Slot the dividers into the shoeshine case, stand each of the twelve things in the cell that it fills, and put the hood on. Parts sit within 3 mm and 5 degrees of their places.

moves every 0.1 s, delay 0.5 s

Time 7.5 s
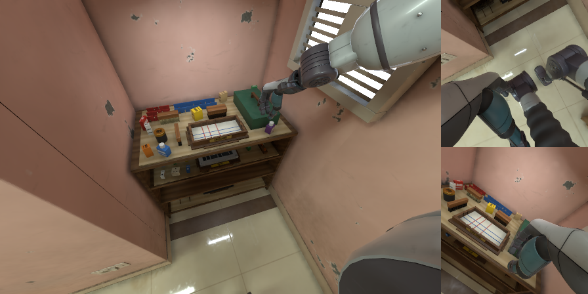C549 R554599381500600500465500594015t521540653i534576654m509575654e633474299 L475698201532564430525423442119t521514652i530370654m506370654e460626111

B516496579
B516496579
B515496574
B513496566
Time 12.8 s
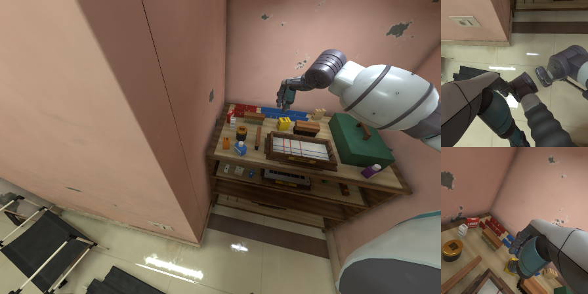C549 R575605401501600507494493600015t521540653i534576654m509575654e657572291 L475698201532563430525423442119t521514652i530370654m506370654e460626110

R481499501498498500500e482515512
R483497501499498500500e484512510
R485498500499498500500e487510509
R488498500e489508507
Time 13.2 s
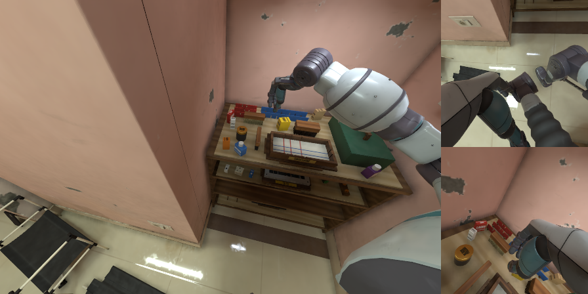C549 R565606402500600503491497600015t521540653i534576654m509575654e649583297 L475698200532563430525423442119t521514652i530370654m506370654e460626110

R491499500499499500500e492506505
R494498500
hold
hold
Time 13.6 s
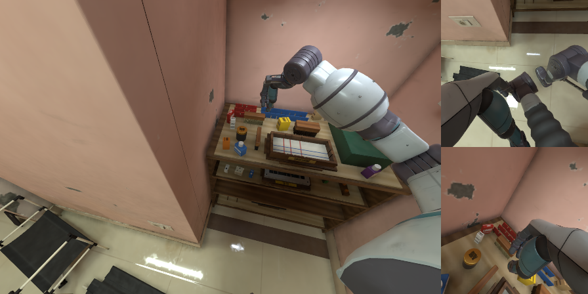C549 R556605403500600501487499599015t521540653i534576654m509575654e640590303 L475698200532563430525423442119t521514652i530370654m506370654e460626110

hold
B501499500
B509494501
B521486503
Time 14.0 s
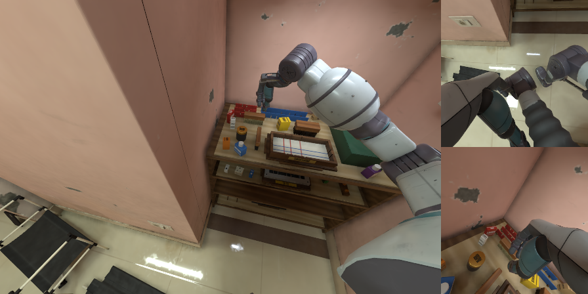C549 R553605403500600500486500599015t521540653i534576654m509575654e638592305 L475698200532563430525423442119t521514652i530370654m506370654e460626110

B534478505
B539474506
B537476505
B525483503
hold
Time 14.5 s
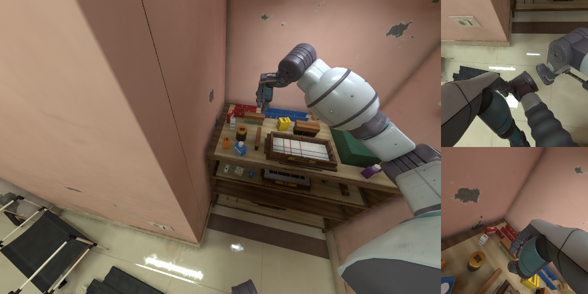C548 R553604403500600501486499599015t521540653i534576654m509575654e638592308 L475699201532564430525423441119t521514652i530370654m506370654e461626113

hold
hold
hold
hold
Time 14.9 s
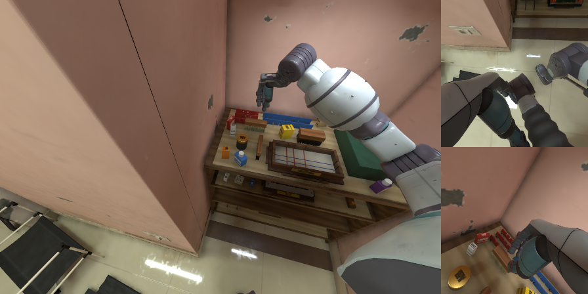C549 R553606402500600499486501599015t521540653i534576654m509576654e637591303 L475698200532563429525422442119t521514652i530370654m506370654e460626108

hold
hold
hold
hold
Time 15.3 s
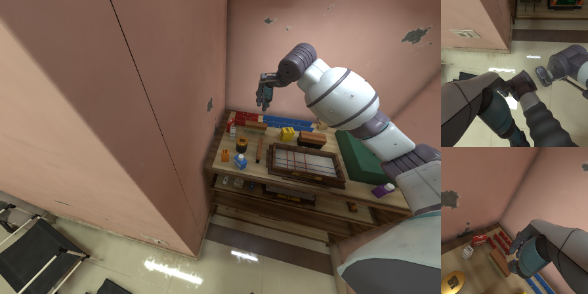C548 R553604403500600500486500599015t521540653i534576654m509576654e638592306 L475698201532564430525423442119t521514652i530370654m506370654e460626111

hold
hold
R500495500e498499500 L500497501e500498500
R500485500501500500500e495496499 L499489502501500500500e501492501
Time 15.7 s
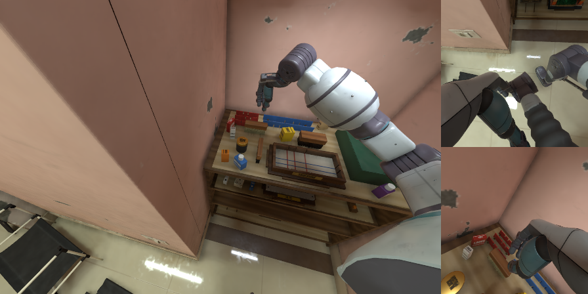C549 R553605403500600500486500599015t521540653i534576654m509576654e637591304 L475698200532563430525423442119t521514652i530370654m506370654e460626110

R500474501e492490499 L498480504e501486501
R499469501e491484499 L498474503e501482501
R499468501500500500500e491481499 L499471502e501480500
R500472500e492481497 L500473500500500500500e501479499
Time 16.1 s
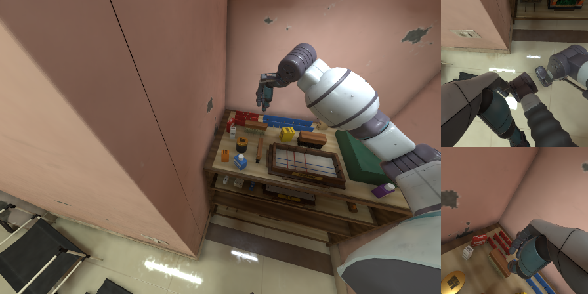C549 R553605403500600500486500599015t521540653i534576654m509576654e637591305 L475698200532563430525423442119t521514652i530370654m506370654e460626110

R501478499e493482495 L501476499e500480499
R501487499e493486492 L502483496499500500500e500481498
R500500499499500500500e493494492 L502491495e501486499
R500505500e495500495 L502498496
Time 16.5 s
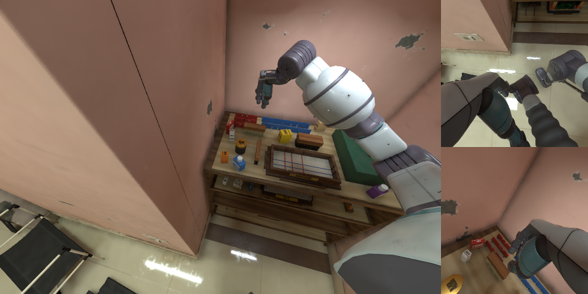C549 R552602406500600501486499599015t521540653i534576654m509576654e633594308 L473698205532564430525423441119t521514652i530370654m506370654e459628113

R499507500499500499500 L501501497499500500500
L500500501
hold
hold
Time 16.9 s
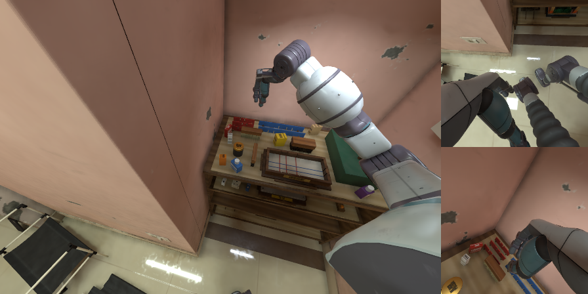C549 R550605410500600501486499599015t521540653i534576654m509576654e629599311 L472700209532564430526423441119t521514652i530370654m506370654e457632118

R500496508500502500500
R501495518500505500500
R500502534500509500500
R500513545500511500500
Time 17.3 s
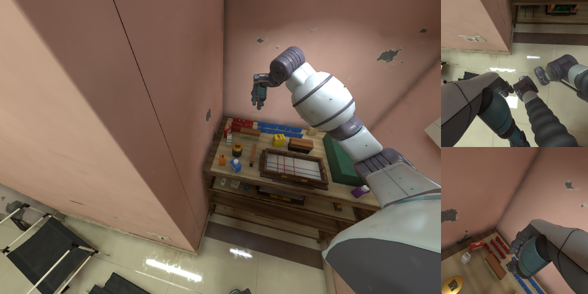C549 R549609412500600500486500599015t521540653i534576654m509576654e627602311 L472702209532563430526423442119t521514652i530370654m506370654e457633119

R499520552500513500500 L500500500
R500520553501514500500
R499519553502514500500
R500520551502513500500
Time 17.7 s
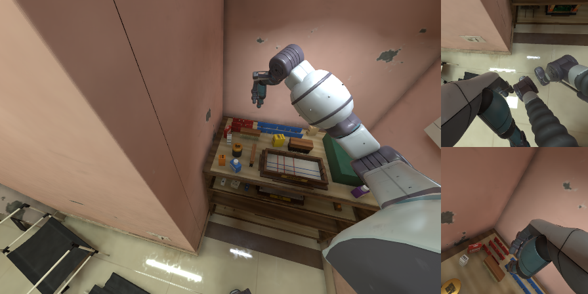C549 R550608415500600500489500599015t521540653i534576654m509576654e625602314 L472702210532564430526423442119t521514652i530370654m506370654e457633119

R500525545501512500500
R500530537501510499500
R500534525502507499500
R500534514
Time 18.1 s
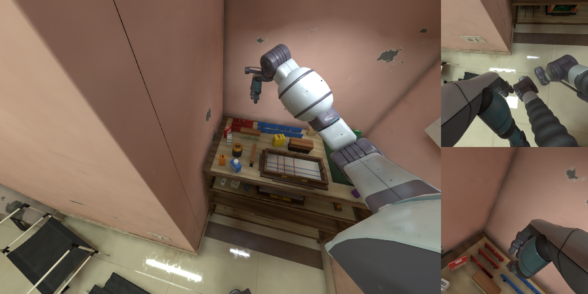C549 R550614434500600498505502600015t521540653i534576654m509576654e612603322 L472702209532563430526423442119t521514652i530370654m506370654e457633119

R500536505e497509495
R500537501e500510493
R501537500
R500538500
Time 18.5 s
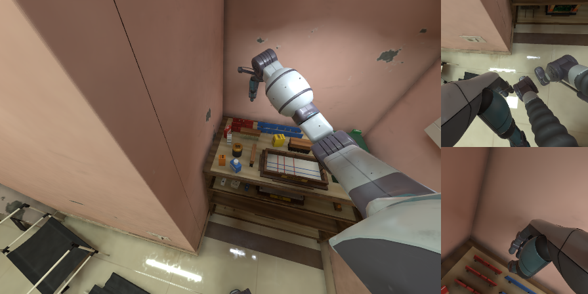C549 R550624452499600498522502598015t521540653i534576654m509576654e598602330 L472702209532563430526423442119t521514652i530370654m506370654e457633119

R500537500500501500500
R499535500
R500532500
R500526500
